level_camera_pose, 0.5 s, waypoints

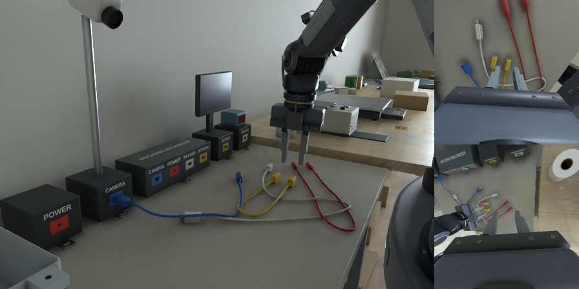R 266 77 959, -35 92 -18, 49 34 81, 36. L 181 254 757, -1 100 1, 92 2 -40, 28. Base. Camera 322, 1 29 96, 100 -2 0
R567519490465592482549534581036 L545563439499600501592502460028 B500500500

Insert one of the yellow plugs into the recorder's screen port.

R566519490465592482549534580036 L548564441500600500590500456028
